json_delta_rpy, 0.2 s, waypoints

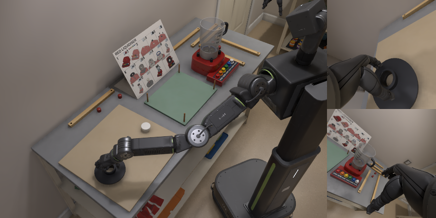R 449 -153 1286, 0 0 -100, 94 35 0, 81, tips 13 -10 103, 18 88 105, 3 90 105, -11 90 102, -24 88 86. L 150 851 900, 0 0 -100, -46 -89 0, 72, tips 12 3 104, 20 -82 105, 5 -82 105, -8 -33 55, -18 -33 50. Base. Camera -588 881 2051, 62 -25 -74, -39 -92 -1

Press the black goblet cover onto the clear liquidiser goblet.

{"right": {"position": {"x": 0.1, "y": 0.1, "z": -0.1}, "rotation": {"roll": 0.1, "pitch": 0.0, "yaw": 0.0}, "thumb": {"thumb_x": -0.1, "thumb_y": 0.1, "thumb_z": 0.0}, "index": {"index_x": 0.0, "index_y": 1.0, "index_z": 0.0}, "middle": {"middle_x": 0.0, "middle_y": -0.1, "middle_z": 0.0}, "ring": {"ring_x": -0.1, "ring_y": -0.3, "ring_z": 0.1}, "little": {"little_x": 0.0, "little_y": -0.1, "little_z": 0.0}}, "left": {"position": {"x": 0.9, "y": 1.0, "z": -15.3}, "grip": 0.90, "thumb": {"thumb_x": 0.2, "thumb_y": -0.7, "thumb_z": 0.0}, "index": {"index_x": 0.0, "index_y": -0.2, "index_z": -0.5}, "middle": {"middle_x": 0.1, "middle_y": 0.0, "middle_z": 0.0}, "ring": {"ring_x": 0.0, "ring_y": 0.0, "ring_z": -0.2}, "little": {"little_x": 0.2, "little_y": 0.0, "little_z": 0.0}}, "base": {"forward": -0.1, "left": 0.1, "turn_left": 0.0}}
